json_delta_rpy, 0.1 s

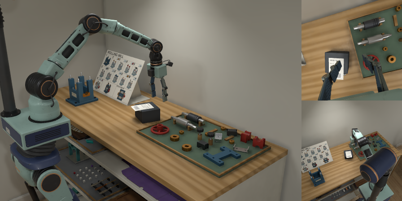R 648 -68 160, 10 0 -99, 1 -100 0, 81. Base. Camera -527 -1440 830, 59 72 -36, 77 -63 -1

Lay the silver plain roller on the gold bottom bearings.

{"arm": {"position": {"x": 7.5, "y": -25.4, "z": -4.2}, "grip": 0.61}}
